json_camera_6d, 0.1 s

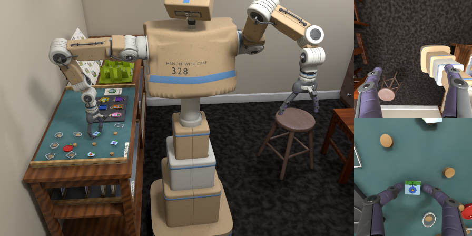R -430 80 1700, 2 82 57, -42 53 -74, 41, tips 0 -29 146, 0 28 146. L 491 -29 1283, 2 81 58, -99 7 -8, 126, tips 0 75 146, 0 -74 147. Base. Camera 1070, -1 -82 -58
{"right": {"position": [-0.430, 0.080, 1.700], "rotation": [0.908, 0.229, -0.351, -0.419, 0.527, -0.739], "gripper": 0.041, "thumb": [0.000, -0.029, 0.146], "index": [0.000, 0.028, 0.146]}, "left": {"position": [0.491, -0.029, 1.283], "rotation": [0.105, 0.576, -0.811, -0.994, 0.074, -0.077], "gripper": 0.126, "thumb": [0.000, 0.075, 0.146], "index": [0.000, -0.074, 0.147]}, "base": [0.000, 0.000, 0.000]}

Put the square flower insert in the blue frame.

{"right": {"position": [-0.430, 0.080, 1.701], "rotation": [0.908, 0.229, -0.351, -0.419, 0.527, -0.739], "gripper": 0.032, "thumb": [0.000, -0.024, 0.146], "index": [0.000, 0.024, 0.146]}, "left": {"position": [0.491, -0.029, 1.283], "rotation": [0.105, 0.575, -0.811, -0.994, 0.073, -0.077], "gripper": 0.126, "thumb": [0.000, 0.075, 0.146], "index": [0.000, -0.074, 0.147]}, "base": [0.000, 0.000, 0.000]}
